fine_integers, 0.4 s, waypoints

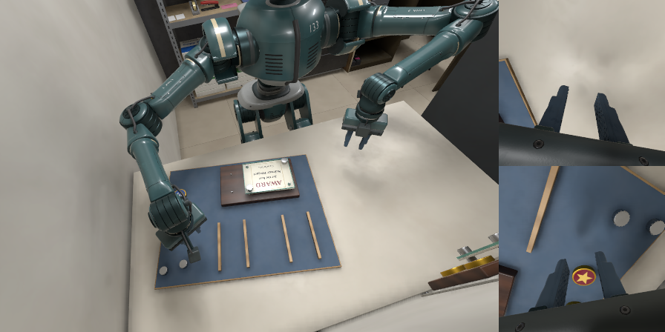R 492 -442 76, -14 -7 -99, 47 -88 -1, 35. L 370 127 106, 0 -1 -100, 59 81 0, 35. Base. Camera 757 -296 685, -58 10 -81, 28 96 -8
49154,-44190,7649,30097,7545,-2318,3491,36993,12694,10627,9662,29865,-78,3493,0,0,0

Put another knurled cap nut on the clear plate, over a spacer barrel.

51991,-49441,6975,27158,13688,-2670,3491,36990,12677,10612,9663,29867,-82,3493,-18,-4,-4
